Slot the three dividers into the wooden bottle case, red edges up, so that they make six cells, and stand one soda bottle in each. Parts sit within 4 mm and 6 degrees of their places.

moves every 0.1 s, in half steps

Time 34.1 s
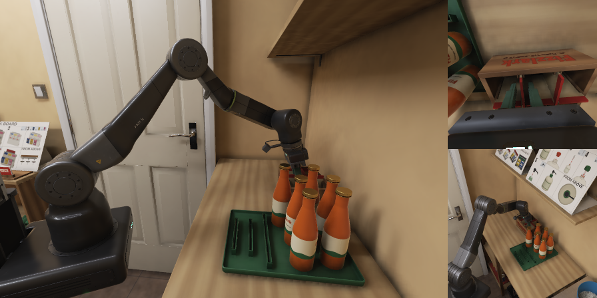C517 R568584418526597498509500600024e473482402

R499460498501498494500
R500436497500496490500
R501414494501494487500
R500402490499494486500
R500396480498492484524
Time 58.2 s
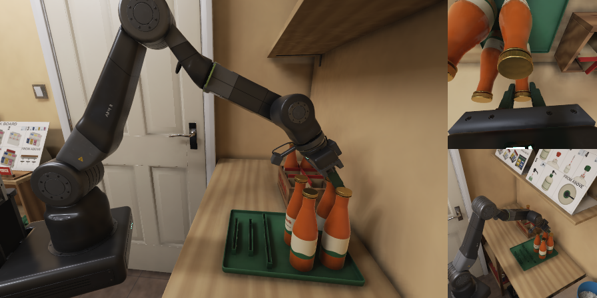C517 R572562364557582499502500600030e460465375

R497486500
R497468500
R497436502500496500500
R498410507500494497500
R500394517500492497500
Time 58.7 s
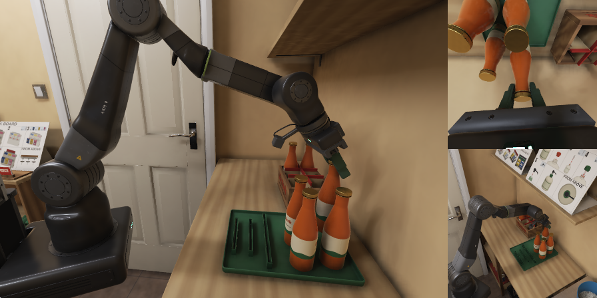C517 R572548365557582500499500600030e455462375

R505394534500490497500
R513408558500490497500
R518428581499490498500
R521458599500490500500
R524478607502490499500
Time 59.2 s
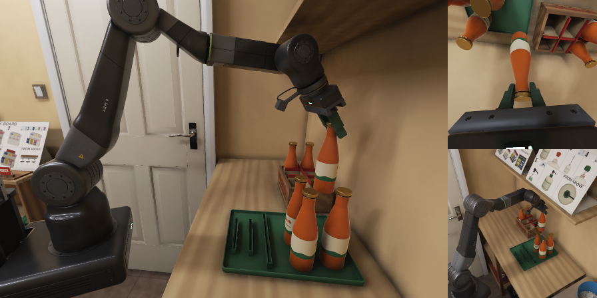C517 R576531384557582506490500599030e452461379

R523488609500488497500
R522490611499488498500
R522492611500490500500
R523496609502490499500
R523500602502490499500
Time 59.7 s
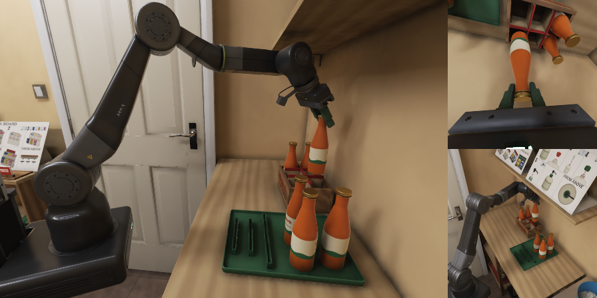C517 R583530414556582512480500598030e459466391

R518504589500490500500
R509508560
R505510534500496497500
R500506510
R497500502500498500500
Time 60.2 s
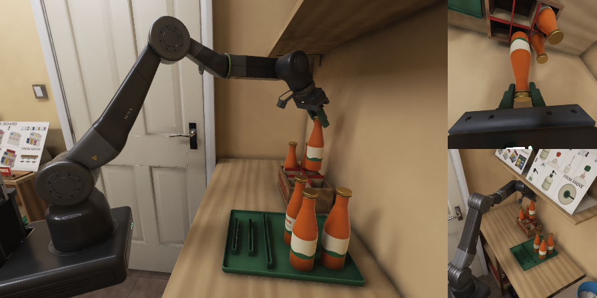C517 R586533425557581514476500597030e463471397

hold
hold
R498504497501500502500
R498510497
R498516497
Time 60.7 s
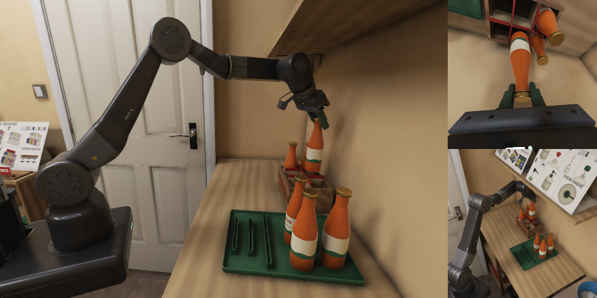C517 R586535425555582515475500597030e464472397

R497518500498500501500
R497524500
R499530498
R496542498
R496554498
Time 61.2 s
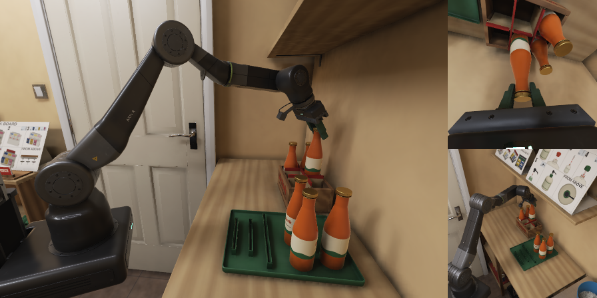C517 R586545425555582514475500597030e465473398

R497562500
R497560500
R496550498
R496538498
R496526498
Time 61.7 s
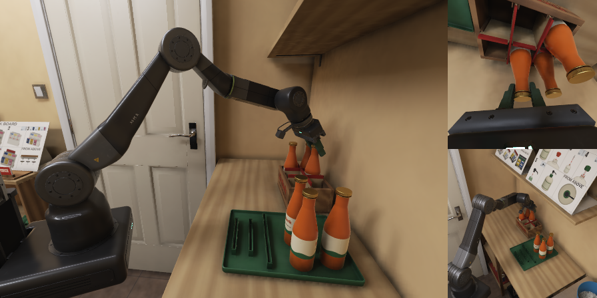C517 R586559425555582514475500597030e469477399

R497516500
R497506500
hold
hold
R497502500500500500518
hold
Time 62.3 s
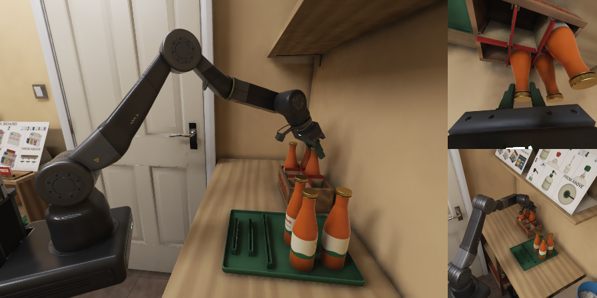C517 R586561425555582514475500597030e470477399

hold
hold
hold
hold
R497490500
R497478500
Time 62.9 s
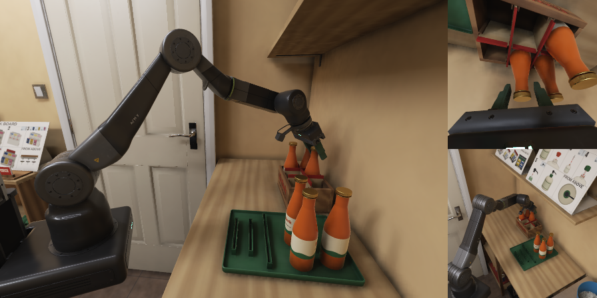C517 R586560425555582514475500597048e469477399

R498458497500502500500
R494436492500504500500
R485432476502506499500
R474446457500508500500
R461468434500510500500
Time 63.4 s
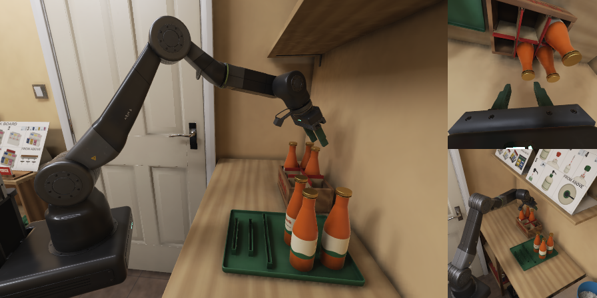C517 R582546419556582511480500598048e464471396

R453484415500510500500
R446492403500510500500
R442496401500510500500
R442498401500512500500
R442498401500512500500
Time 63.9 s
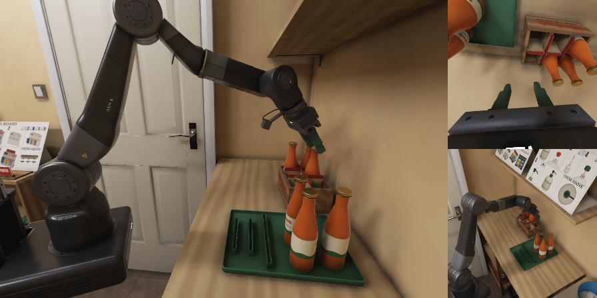C517 R568545393557582506490500599048e451461385

R442498401500512500500
R441500399498512501500
R445504404498510501500
R449508413500510500500
R459512434500508500500
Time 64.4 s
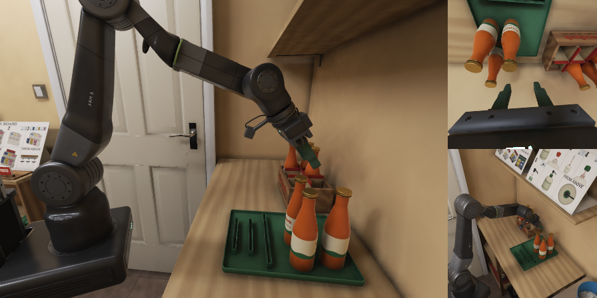C517 R554547368557582501499499600048e440455376

R472514459498506501500
R487512479
hold
R497500500
hold
hold
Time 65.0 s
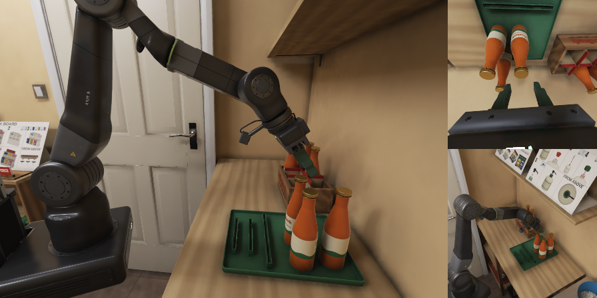C517 R552549364557582499501500600048e439454374

R497504500
R497512500
R497526500500500497500
R498536501
R498542501
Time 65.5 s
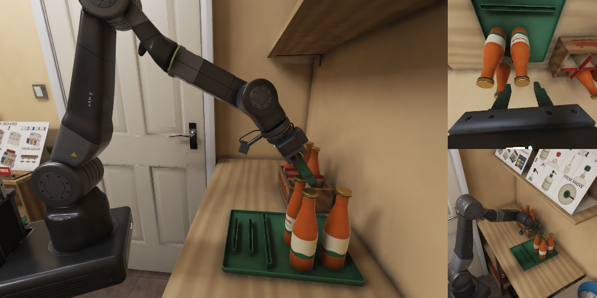C517 R552555364558582499501500600048e441455374

R498542501
R497532500
R497518500
hold
R496502501
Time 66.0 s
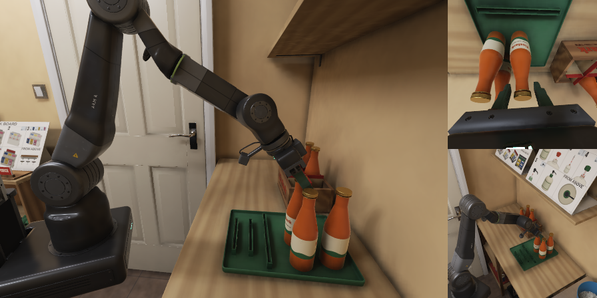C517 R552561364558582499501500600048e445457374

hold
R497498500500500500460
R498500501500500500460
R498500501500500500460
hold
R497498500500500500470
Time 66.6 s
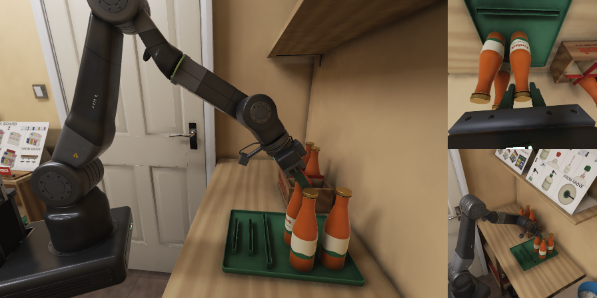C517 R552562364558582500501500600030e446457375

hold
hold
hold
R497486500
R497470500
R500442503500498500500
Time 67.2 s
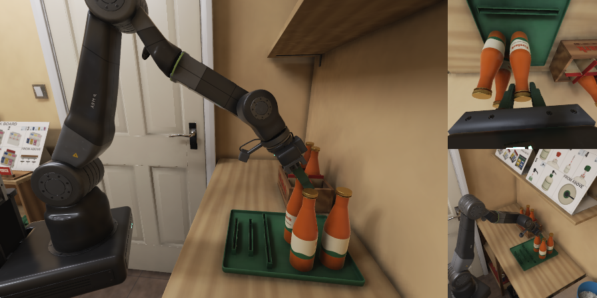C517 R552560364557582499501500600030e444456374

R501420512499494498500
R508410534500490497500
R514414559500488497500
R521428579499486498500
R525444591499484498500
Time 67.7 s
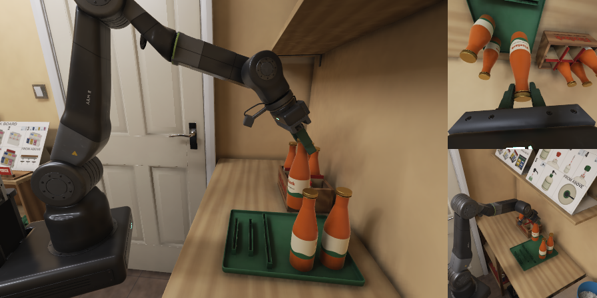C517 R556538378557582505491500600030e437453376

R528460599502484499500
R527470601502486499500
R527476604499486498500
R527476604499486498500
R527480604502484499500
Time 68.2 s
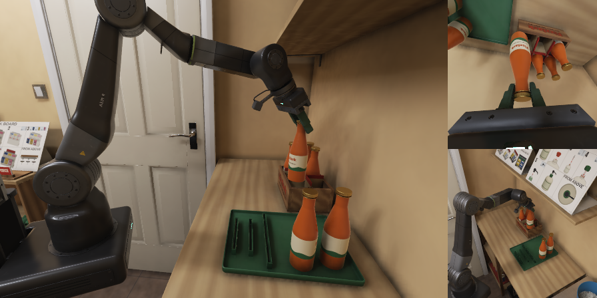C517 R563532403556582511479501598030e442456384

R527484601502484499500
R524490594502486499500
R520496582500488500500
R513502555
R505508531499496498500
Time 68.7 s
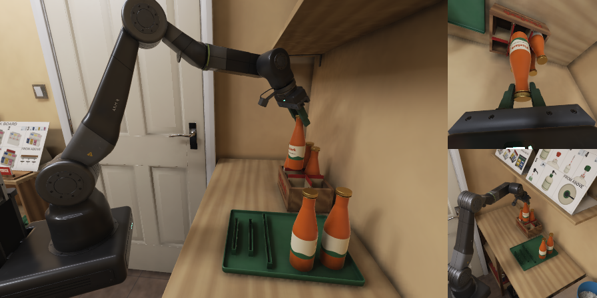C517 R569532426554582518468500595030e450462393

R500504510
hold
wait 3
R498496497
hold
hold
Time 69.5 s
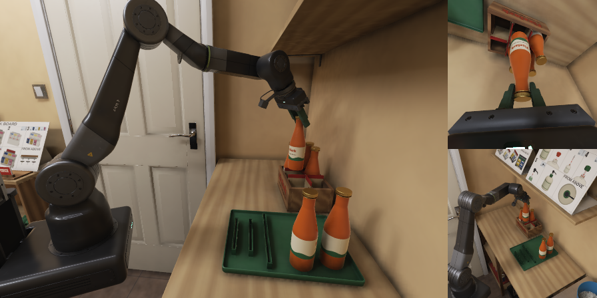C517 R570533427555582518468500595030e450462394

hold
R499500498501498502500
R500504500
R500510500
R498516501
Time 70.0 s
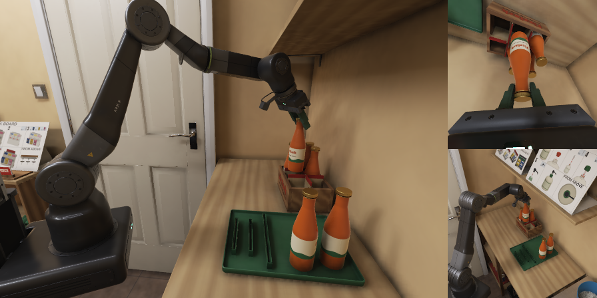C517 R570534427554582519467500594030e451463394

R497522500
R497526500
R496540498
R496552498
R496564498500500503500
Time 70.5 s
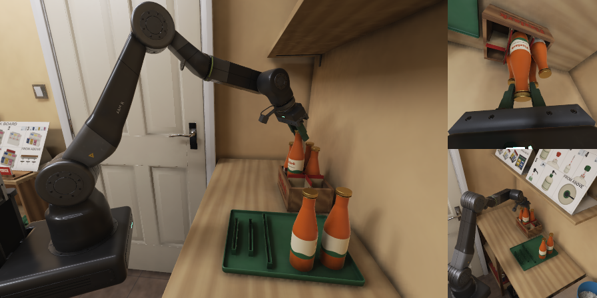C517 R570547427554582519467500594030e454465395

R497564500
R499558498
R496546498
R496532498
R496520498
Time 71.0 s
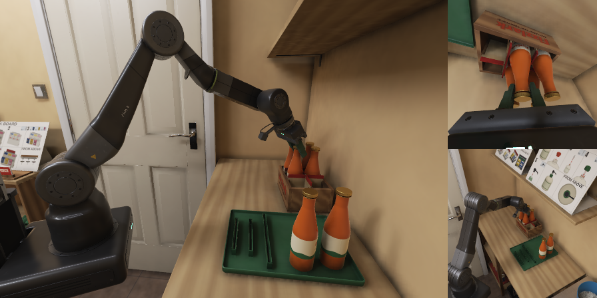C517 R571560427553583519467499594030e459468397

hold
R496500498
hold
hold
R497502500500500500518
hold
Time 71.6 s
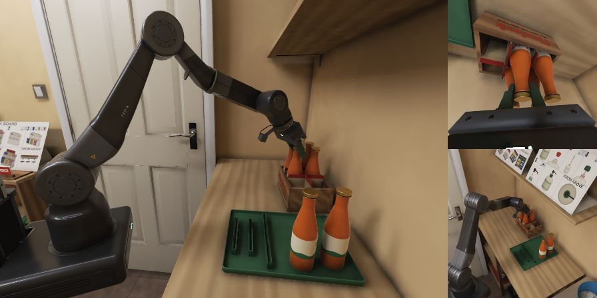C517 R570561427554582519467499594030e459468397

hold
R500502500
hold
hold
R497492500
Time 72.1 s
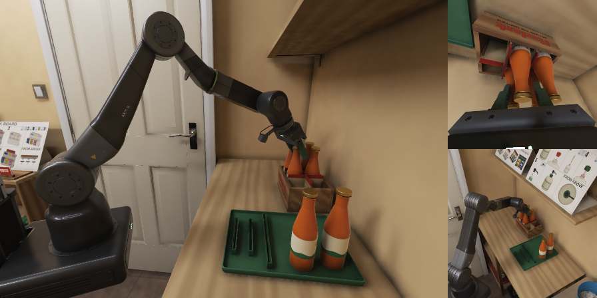C517 R570561427553582519467499594048e459469397

R497480500
R498460497500502500500
R498438491500506500500
R498432474500510500500
R498446454500510500500
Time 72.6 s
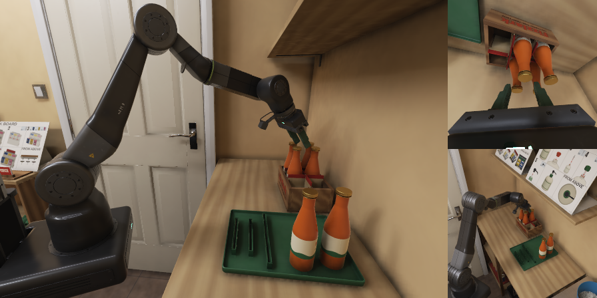C517 R570549424554582517471499596048e455465395

R498466430500512500500
R497484405500514500500
R495492392500516500500
R497496388499516498500
R497496388499516498500
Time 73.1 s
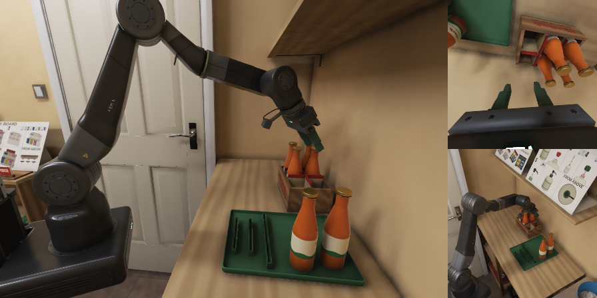C517 R570545400556582510483500599048e452461386

R496496386500516500500
R494496388500516500500
R496498389500516500500
R496500389499516498500
R497500388499518498500
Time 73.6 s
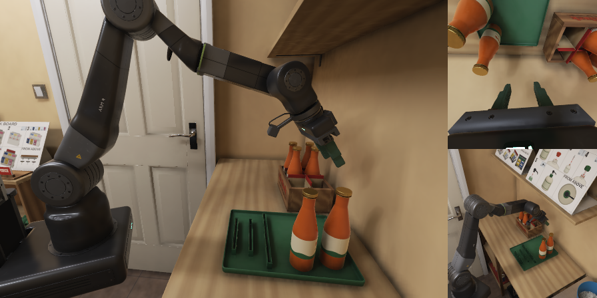C517 R570545367558582501499499600048e451460376

R496504394500516500500
R496508404500514500500
R496510424499512498500
R496512454497508500500
R496510478498504501500
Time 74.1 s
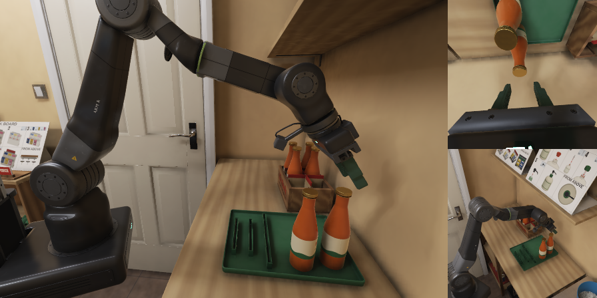C517 R569548348557582495509500600048e453461369

hold
R497500500
hold
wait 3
R498498504
hold
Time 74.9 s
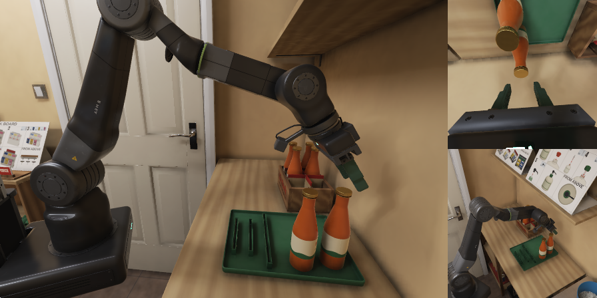C517 R570549347557582495509500600048e454461369

R497498502
hold
hold
R497504500
R496512501
R496526501
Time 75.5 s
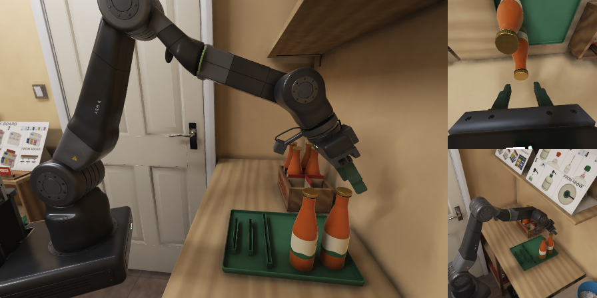C517 R569551347557582495509500600048e454461369

R496536501
R496544501
R496540501
R497530500
R497518500
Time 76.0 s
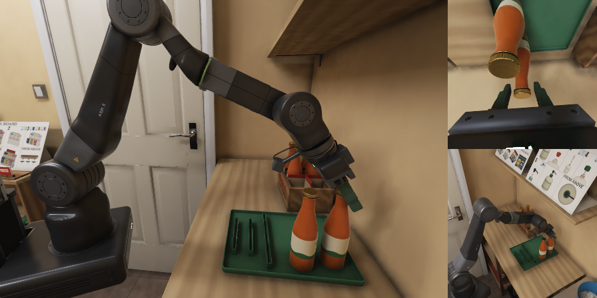C517 R569560347557582495509500600048e458464369

hold
hold
R498498501499502498460
R498500501499502498460
R498500501500500500460
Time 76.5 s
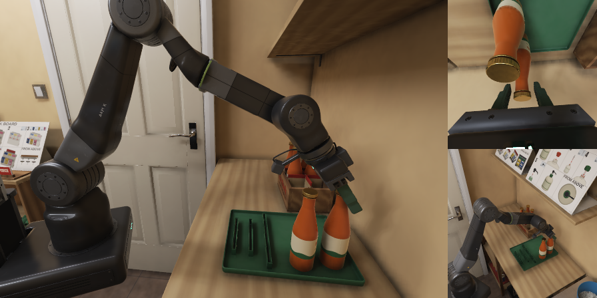C517 R569562347558582494510500599048e459464369

hold
R497498500500500500460
R496498501500500500490
R496498501500500500490
R497498502500500500490
hold
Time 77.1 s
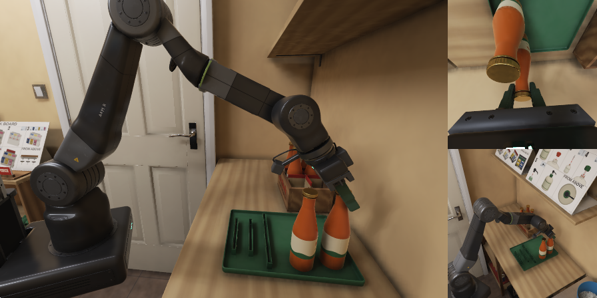C517 R569562347557582494510500599030e459464369

hold
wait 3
R497488500
R498472501
R498442504500498500500
R498420511499494498500
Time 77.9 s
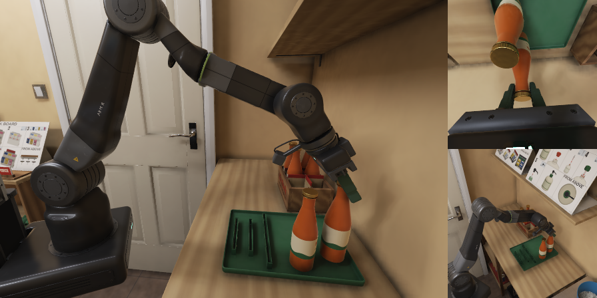C517 R569554348557582495509500600030e457463369

R504410532500492497500
R513412555500490497500
R520428577499490498500
R522444591499490498500
R523460599502488499500
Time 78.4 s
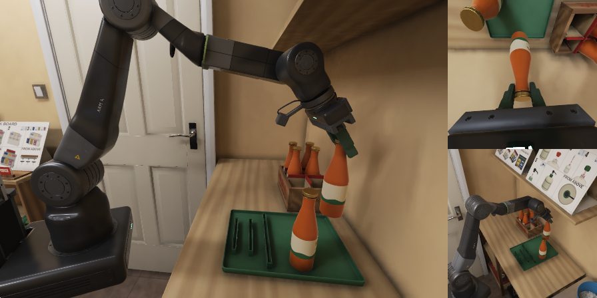C517 R574536366557582500500500600030e452460374

R523468602502488499500
R523474602499490498500
R524476604499490498500
R524480604502488499500
R523484602502488499500
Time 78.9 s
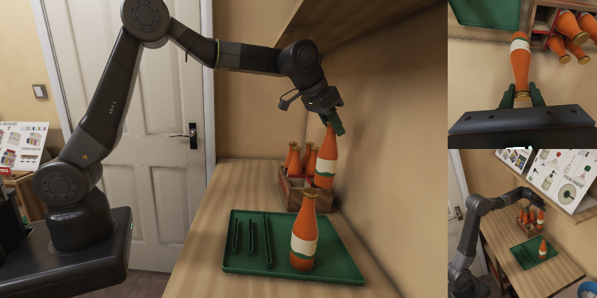C517 R580532390557582505491500600030e456463383

R520490595500490500500
R518496581500492500500
R511504556500494497500
R504508529500496497500
R497504510
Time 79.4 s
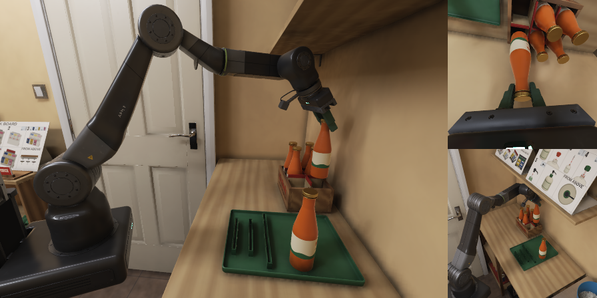C517 R585533409557581509484500599030e460468391

R498498501
hold
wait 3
R496494498
R496494495
hold
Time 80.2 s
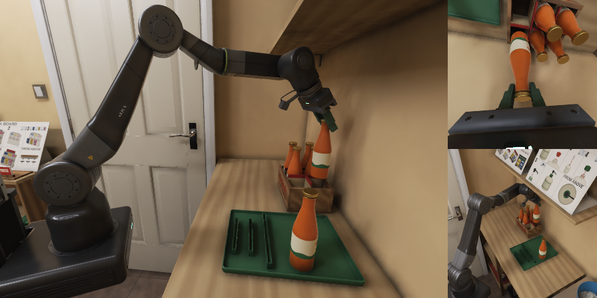C517 R585533409557581509484500599030e461468391

hold
hold
R498500501498498501500
R498506501
R498512501501500502500
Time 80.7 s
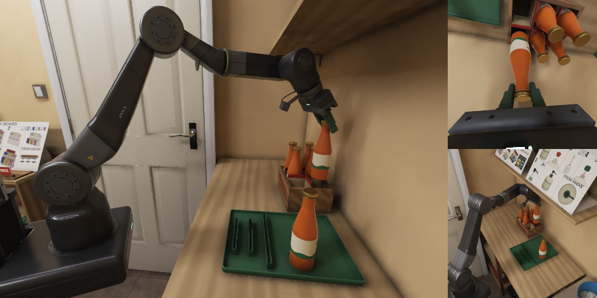C517 R585534409557582509484500599030e461468391

R497516500501500502500
R497520500
R497528500
R497542500
R497554500
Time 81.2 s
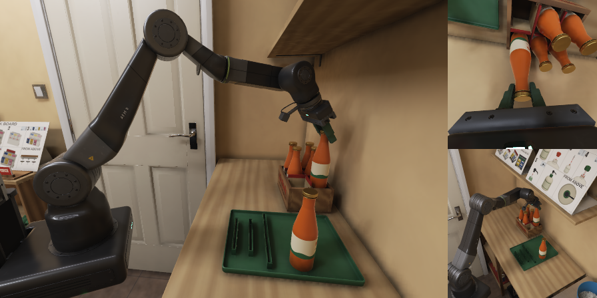C517 R585544409556582510483500599030e463470391

R496562498
R494562499
R494556499
R497544500
R497530500
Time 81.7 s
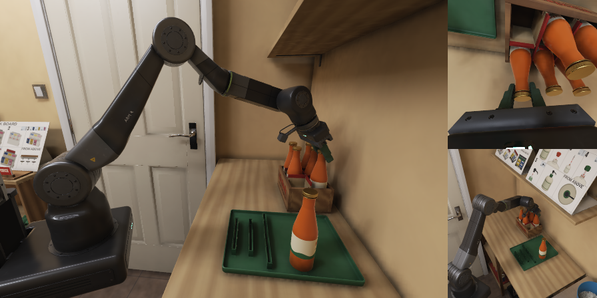C517 R585559409556582510484500599030e467473392

R497518500
R496506501
hold
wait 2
R497502500501500502518
hold
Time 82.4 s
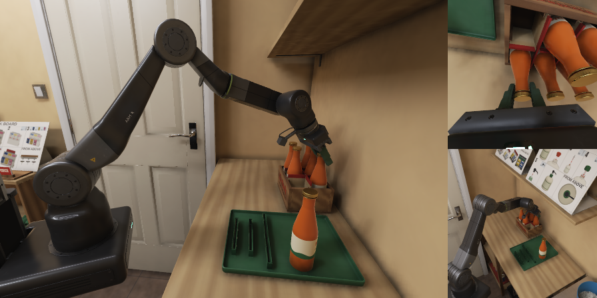C517 R585561409557582510483500599030e468474393

hold
hold
R499496498
R499484498
R496470498
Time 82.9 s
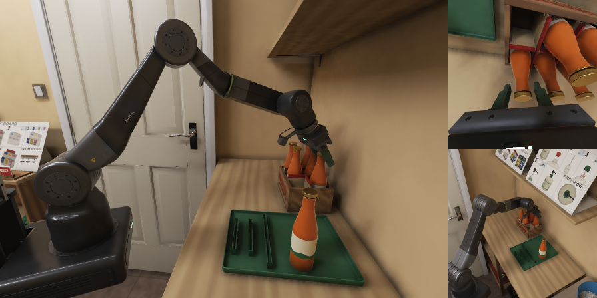C517 R585561409556582510484499599048e468474393

R494446495500504500500
R489430485500508500500
R480438465499510498500
R469458444499510498500
R456478420500512500500
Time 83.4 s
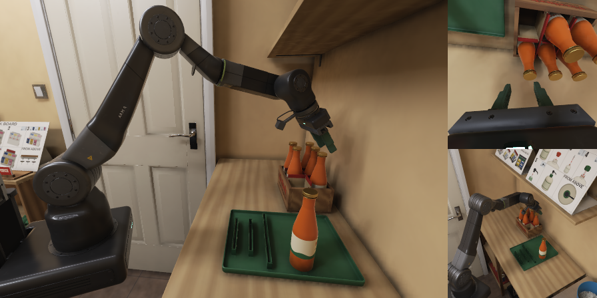C517 R581546402557582506490500599048e461467389

R446490406500514500500
R443494398500514500500
R443496398500514500500
R443498398500516500500
R441498399498516501500
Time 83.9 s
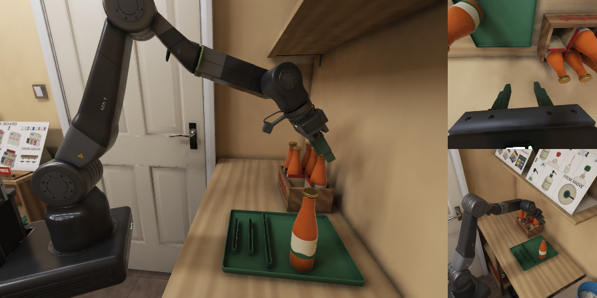C517 R567545375558582499503499600048e449459379

R441500399498514501500
R441502399500514500500
R446506406500514500500
R452508418497514500500
R466512443498510501500
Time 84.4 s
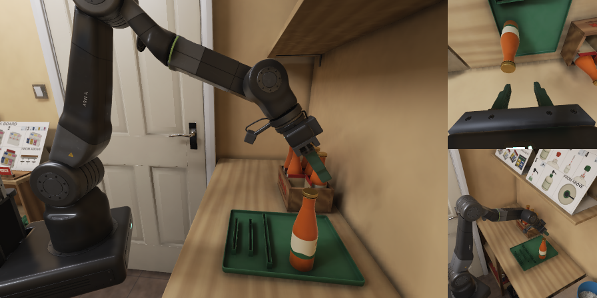C517 R554546352557582492514499599048e440454371

R479512468500506500500
R491510487
hold
hold
hold
hold
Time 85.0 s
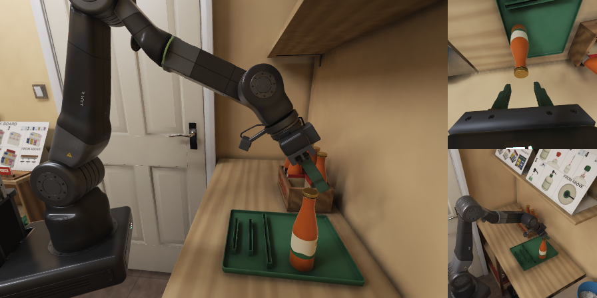C517 R550549346557582490518500598048e439454370

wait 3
R498506501
R497514502
R497526502
R497536500
R498542501
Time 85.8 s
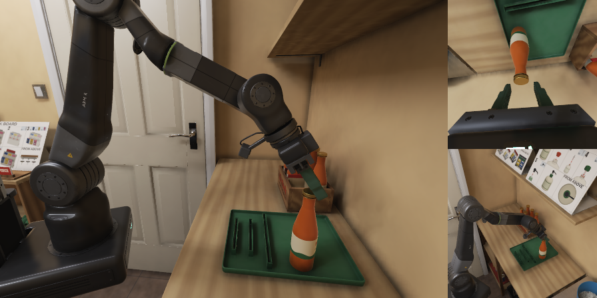C517 R550554346556582490518500598048e442455370

R498542501
R496532501
R497518500
R497508500
hold
